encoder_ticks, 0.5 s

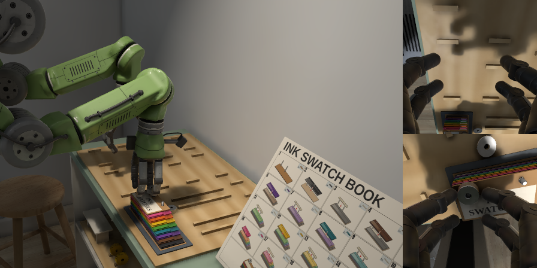R joints -11 -47 84 69 125 144 -125, 367 -135 813, -8 2 -100, -17 -98 0, 27, tips 18 -22 147, 18 22 147, -18 22 147, -18 -22 146. L joints -23 -36 81 67 120 148 -37, 396 64 843, 0 0 -100, 100 0 0, 69, tips 18 42 147, 18 -42 147, -18 -42 147, -18 42 147. Torso joints 652. Base. Camera -11 -1059 1368, 46 80 -38, 88 -48 5
1926,1517,3008,2830,3471,3684,621,27,18,-22,147,18,22,147,-18,22,147,-18,-22,146,1786,1640,2973,2814,3410,3733,1626,69,18,42,147,18,-42,147,-18,-42,147,-18,42,147,652,0,0,2048

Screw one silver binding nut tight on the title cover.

1924,1524,2994,2846,3465,3699,687,17,18,-16,147,18,17,147,-18,17,147,-18,-18,146,1786,1640,2974,2813,3410,3733,1625,69,18,43,147,18,-42,147,-18,-43,147,-18,42,147,652,0,0,2048
